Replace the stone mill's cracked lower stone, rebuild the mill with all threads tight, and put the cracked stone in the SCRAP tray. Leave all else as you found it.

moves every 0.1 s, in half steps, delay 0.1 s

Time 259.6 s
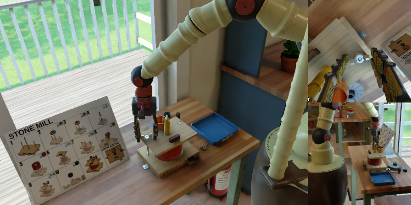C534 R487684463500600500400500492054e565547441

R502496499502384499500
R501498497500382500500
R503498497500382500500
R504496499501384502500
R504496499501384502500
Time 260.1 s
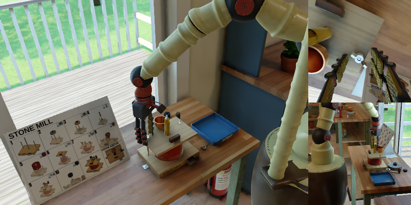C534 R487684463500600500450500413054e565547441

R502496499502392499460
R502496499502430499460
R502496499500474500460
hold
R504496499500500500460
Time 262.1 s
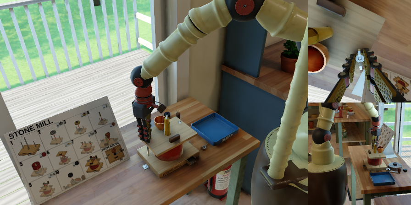C534 R487684464500600500451500413017e565547441

R502496495498616501500
R502496495498608501500
R502496495498568501500
R502496495498526501500
hold
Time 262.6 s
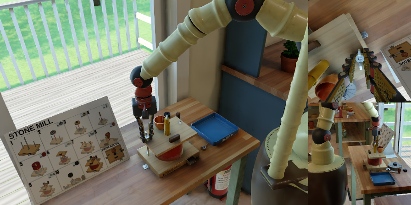C534 R487684464501600501401501487017e565547441

hold
R502496495499502503519
hold
hold
hold
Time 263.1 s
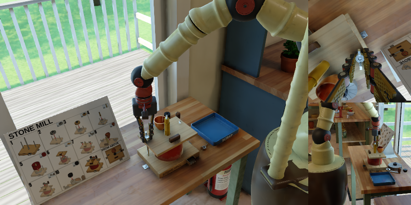C534 R487684464500600501401500488017e565547440

hold
R502496499500500500500
hold
hold
hold
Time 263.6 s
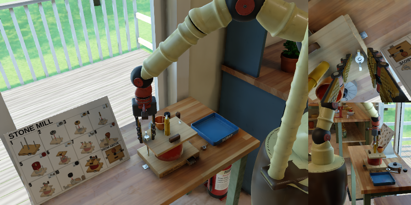C534 R487684463500600500401500488036e565547441

hold
R504488499
R504478499
R502464499
R504452499500498500500
R513424499500490500500
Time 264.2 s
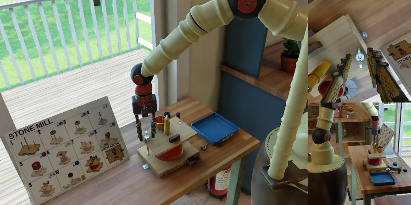C534 R487681463500600500401500488036e566545440

R527400502500478500500
R544390508500462500500
R563402512499448498500
R580432518501430497500
R594462521501414497500
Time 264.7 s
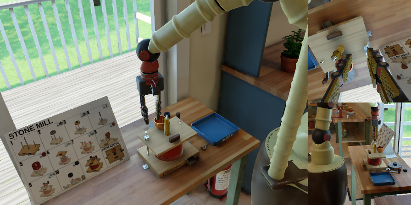C534 R495658465499600500407499463036e581533438

R610488523501400497500
R618504527501392497500
R620532526501394497500
R615558524502398499500
R608580522501402497500
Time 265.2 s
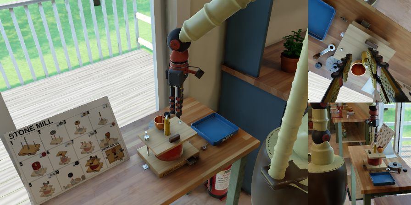C534 R523656472499600500471500404036e601525436

R601588523501408497500
R589598519504420499500
R575606516504436499500
R549612509502458499500
R525614503502480499500
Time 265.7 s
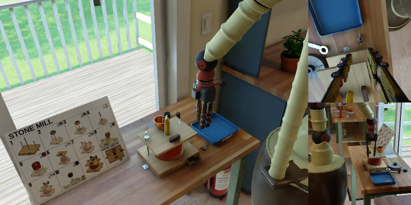C534 R545678477499600500541500409036e601529442

R509600501502492499500
R504580499
R502554499
R503534497
R502512499
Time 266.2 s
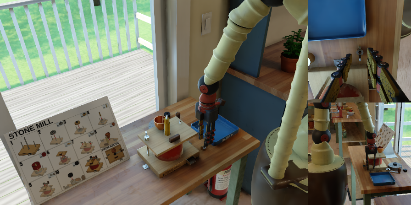C534 R550706478501600499555499416036e588542452

hold
hold
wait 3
R501498497
hold
hold
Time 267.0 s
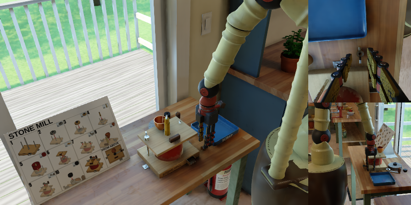C534 R550708478500600500554500416036e587543453

R502498499
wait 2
R502514499
R501530497500502500500
R501536497
R500528500
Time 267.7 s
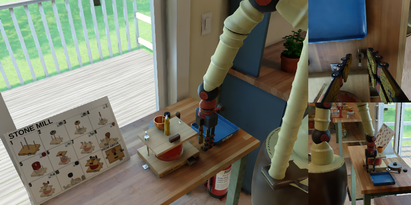C534 R550712478501600500554499416036e584546455

R504516499
hold
hold
hold
hold
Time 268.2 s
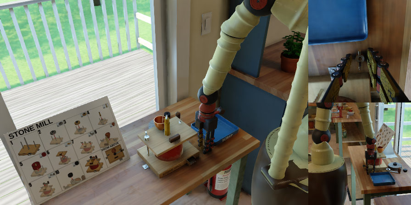C534 R550716478500600500553500416036e582549456

R499496498501500502473
hold
hold
R504496499
hold
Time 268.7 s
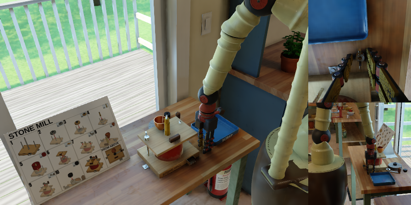C534 R550716478500600500553500415030e582549456

hold
hold
hold
hold
hold
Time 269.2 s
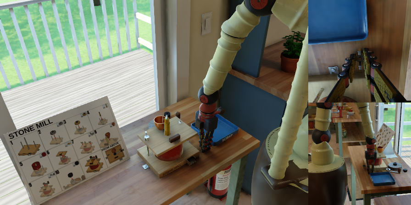C534 R550715478500600500553500415017e582549456

hold
R502488499
R502474499
R502448499
R503422497
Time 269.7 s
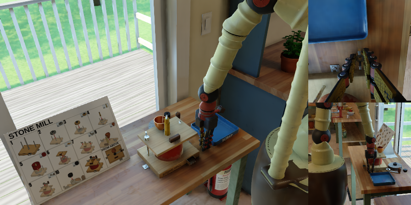C534 R550712478499600500553500416017e583547455

R501396497
R499382498499496498500
R491382504499478498500
R478394509499454498500
R463428515499426498500
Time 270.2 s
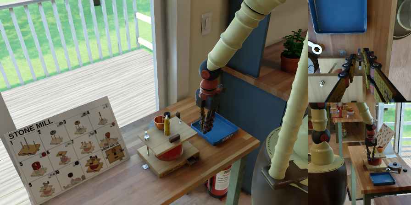C534 R549685478499600501562501422017e599532445

R452460519499406498500
R446480521499396498500
R446480521500392500500
R452480519501398502500
R457478517501408504500
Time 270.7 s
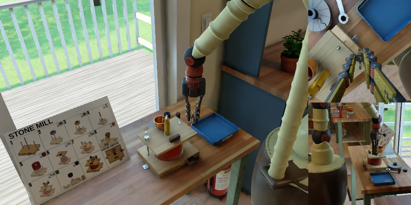C534 R535676483501600499600499499017e596530445

R462484513503418501500
R464490512503426501500
R468502512500434500500
R472512511501442502500
R483520507501462502500
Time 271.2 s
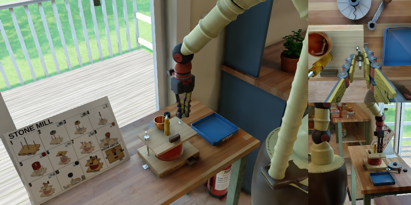C534 R525675487501600500577500563017e591533447

R494520502501482502500
R502512499
hold
hold
hold
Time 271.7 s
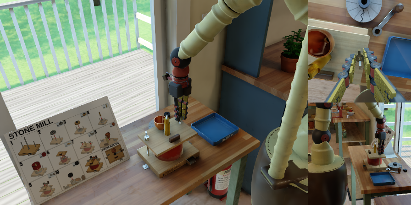C534 R523679488500600500569500573017e587535449

hold
R504500499
R503504497
R503506497
R504508499
R504508499
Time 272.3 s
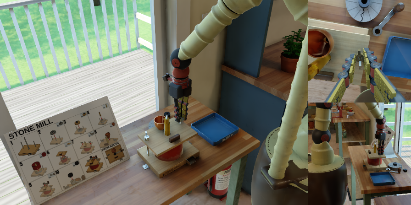C534 R523680488500600500569500573017e587536450

R504506499
R502502499
hold
R502498499
hold
hold
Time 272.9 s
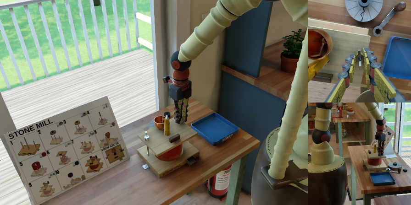C534 R523682488500600500569500573017e586537450

R502500499
R502504499
R502504499
R502506499
hold
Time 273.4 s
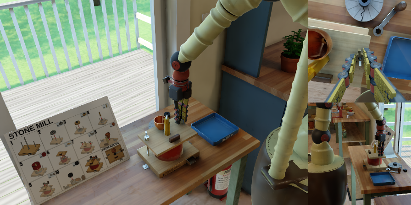C534 R523683488500600500569500573017e585537451

R502506499500508500500
R502506499500546500500
R502506499500588500500
R503506501500610500500
R503506501500616500500
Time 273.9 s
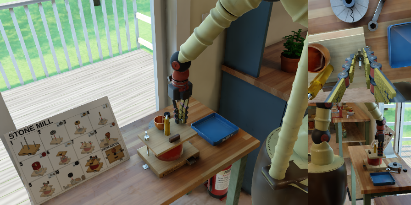C534 R523683488500600500593500538017e585537451

R504506500500616500500
R504506499500616500500
R504506499498616501500
R504506499499616503500
R504506499500616500500
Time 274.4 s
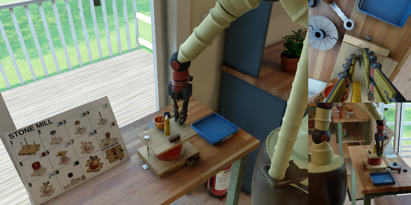C534 R523683488500600500579500439017e585538451

R504506499500616500500
R506506498498616501500
R506506498498616501500
R505506496500616500500
R503506497500616500500
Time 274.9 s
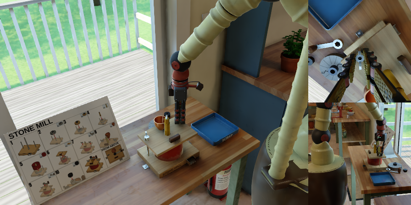C534 R523683488500600500496500400017e585538451

R503506497498616501500
R503506497498616501500
R503506497499616503500
R503506497499616503500
R503506497498616501500
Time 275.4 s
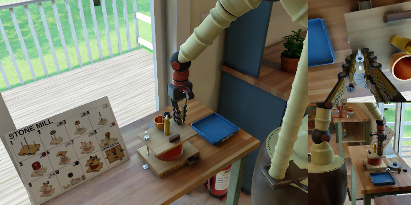C534 R523683488500600500407500463017e585538451

R501506497498616501500
R501506497499616503500
R501506497501616502500
R501506497500616500500
R501506497499616503500
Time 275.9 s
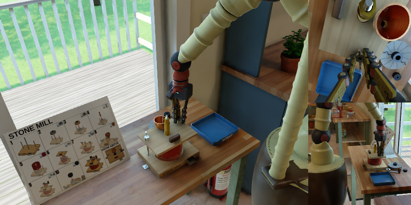C534 R523683488500600500422500562017e585538451

R501506497499616503500
R501506497501616502500
R502506499500616500500
R502506499500608500500
R502502499500568500500
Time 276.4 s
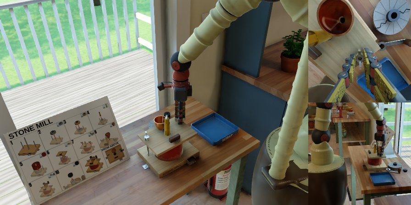C534 R523683488500600500514500599017e585538451

R502498499501526502500
R502494499
R502490499500502500500
hold
hold
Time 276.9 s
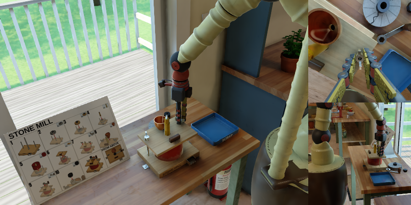C534 R523683488501600500534500594017e585537451

R502494499
R502498499501500502537
hold
hold
hold
hold
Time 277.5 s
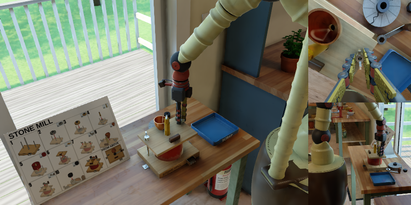C534 R523683488500600500534500594018e585537451

hold
hold
hold
hold
hold
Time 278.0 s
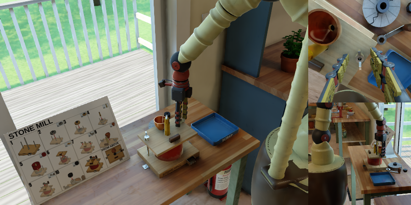C534 R523683488500600500534500594054e585537451

R502498499500492500500
R502498499500454500500
R504496499500412500500
R504496499500390500500
R504496499502386499500
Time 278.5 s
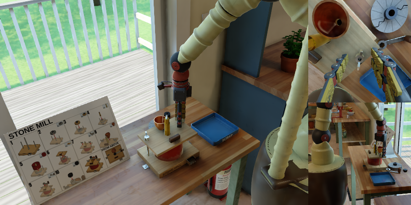C534 R523684488500600500513500599054e585537451

R502496499502384499500
R501496497500384500500
R502496499500386500500
R504496499500386500500
R504496499500386500500
